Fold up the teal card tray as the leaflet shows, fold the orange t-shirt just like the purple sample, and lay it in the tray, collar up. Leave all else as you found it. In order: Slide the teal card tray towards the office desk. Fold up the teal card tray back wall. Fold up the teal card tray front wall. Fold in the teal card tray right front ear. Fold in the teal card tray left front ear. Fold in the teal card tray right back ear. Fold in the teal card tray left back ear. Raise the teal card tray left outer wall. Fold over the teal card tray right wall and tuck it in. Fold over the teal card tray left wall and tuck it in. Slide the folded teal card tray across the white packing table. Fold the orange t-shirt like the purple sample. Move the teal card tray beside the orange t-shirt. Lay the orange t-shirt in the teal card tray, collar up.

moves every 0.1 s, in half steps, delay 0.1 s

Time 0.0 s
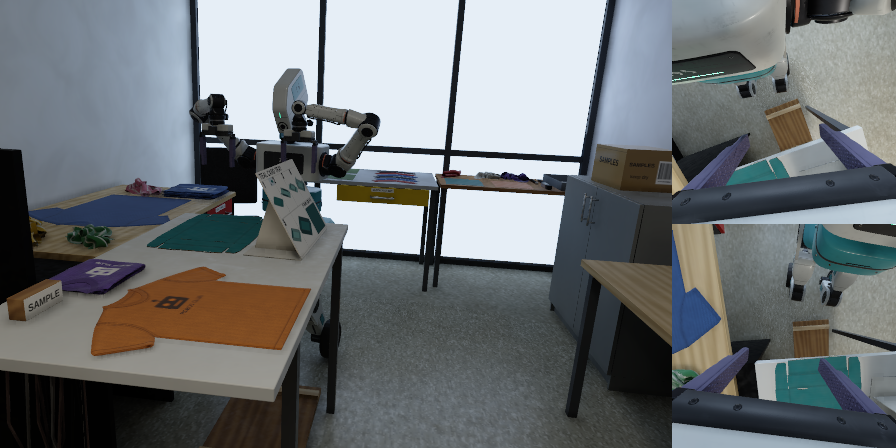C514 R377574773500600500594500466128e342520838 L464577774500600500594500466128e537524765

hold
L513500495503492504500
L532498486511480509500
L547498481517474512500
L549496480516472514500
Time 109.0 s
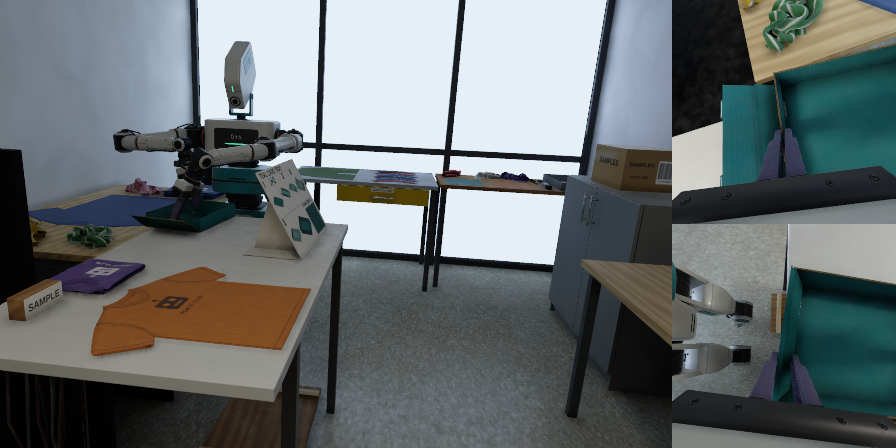C514 R360616754525596493475499403023e273553785 L354617685457590499525513596005e431552742

hold
R498510498
hold
R498508498502502500490
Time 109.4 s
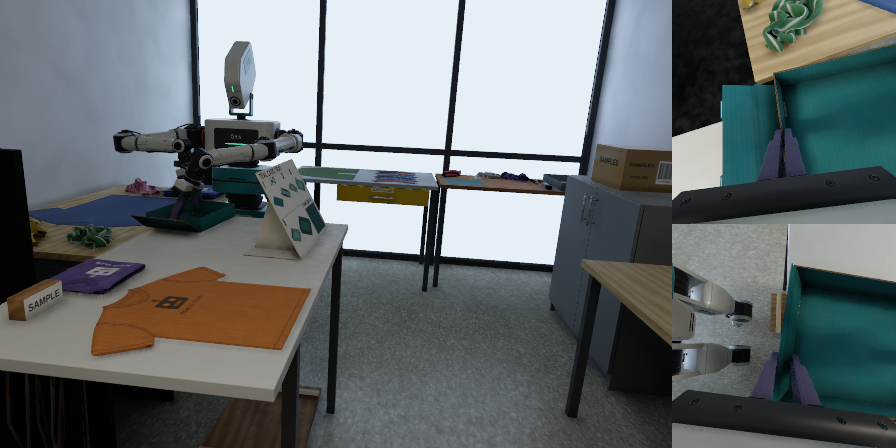C514 R360617754525596492475499403023e272554785 L354617685457590499525513596005e432552742

R498508498502502500490
R500506500502500500490
R500506502
R500506504
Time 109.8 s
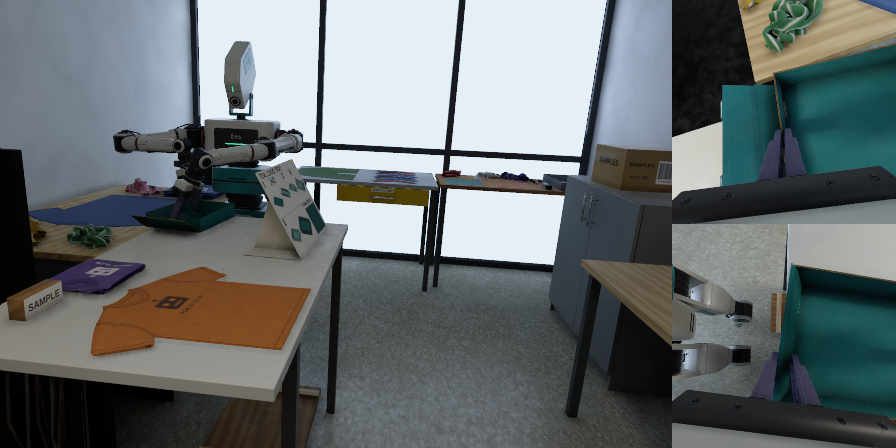C514 R360617754525596493475499403022e273554785 L354617685457590499525513596005e432552742

R501506506
R501506508
hold
hold
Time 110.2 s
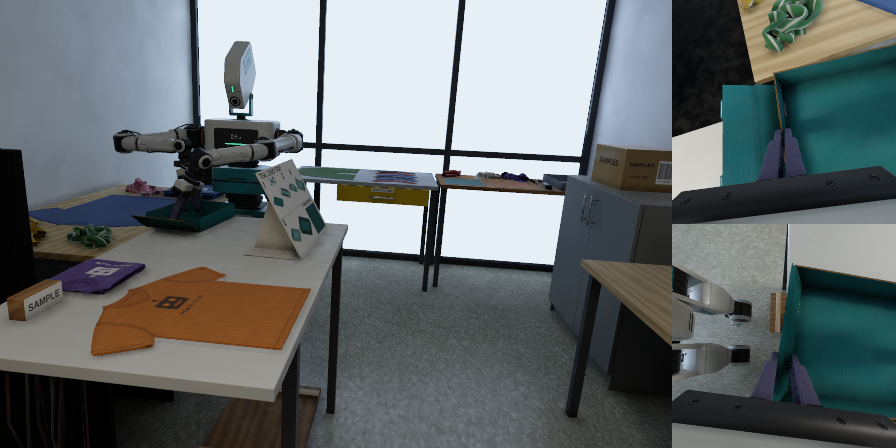C514 R360617755525596492475498403022e272554785 L354617685457590499526513596005e431552742

hold
R500506502508500499512
R498504498510500497500
R498504496515502496500
R500504500517502496500
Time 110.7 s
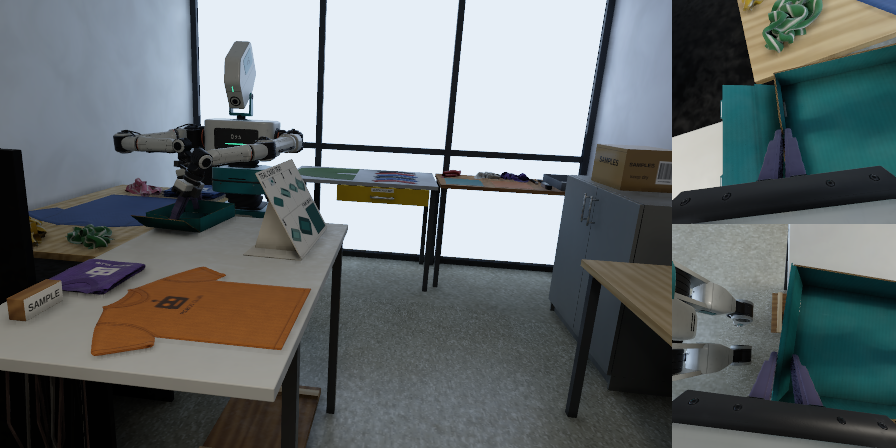C514 R360617754526596494475501403034e273554785 L354617685457590499525513596005e431552742

R500506502517500496500
R500508500515500496500
R500514500
R498516500
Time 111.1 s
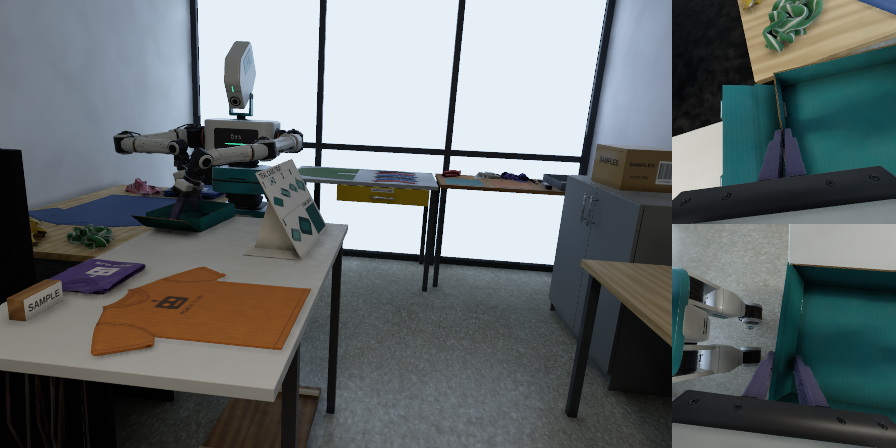C514 R360618754529596505475513404035e273555784 L354617685457590499525513596005e432552742

R498512500
hold
hold
hold
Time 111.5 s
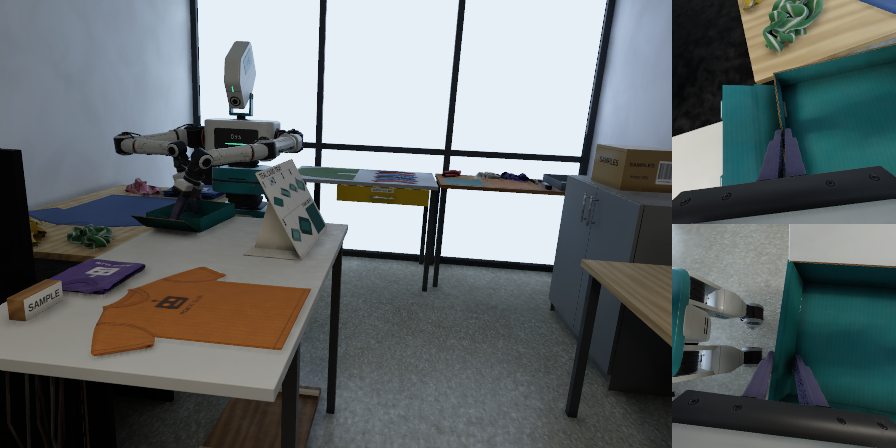C514 R360619754529596505475513404035e273556784 L354617685457590499525513596005e432552742

R500504500502500500490
R500502502502500500490
R500502504500500500490
R501500506
R501500510504500500490
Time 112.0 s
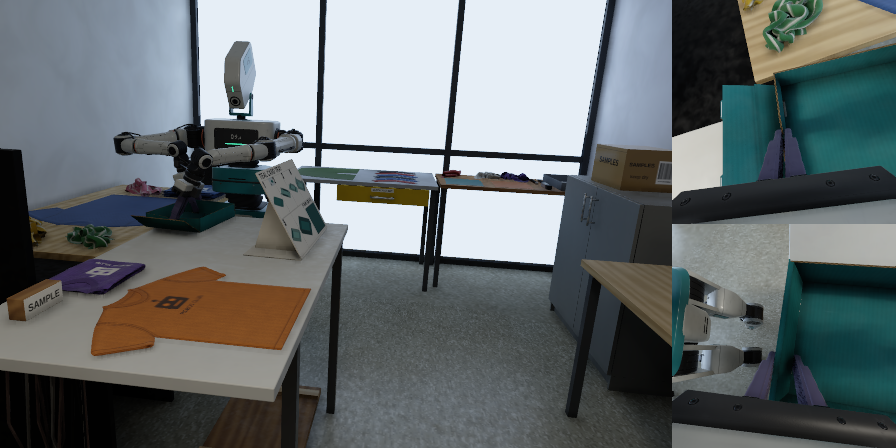C514 R360619754529596505475512404031e273556784 L354617685457590499525513596005e432552742

R503500508504500500490
R501502508506500499490
R501502506506500499490
R501502506506500499490
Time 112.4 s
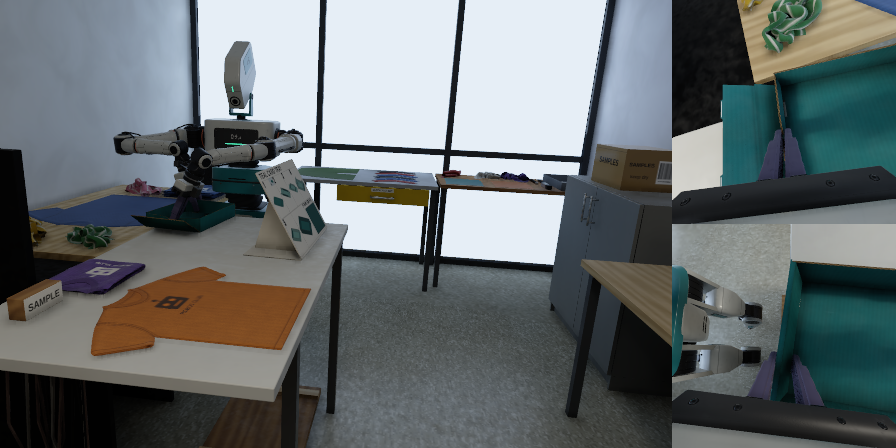C514 R360619755528596504475511404027e273556784 L354617685457590500526513596005e431552742

R502502504506500499490
R500502504506500499490
R500502504506500499490
R500502502506500499490
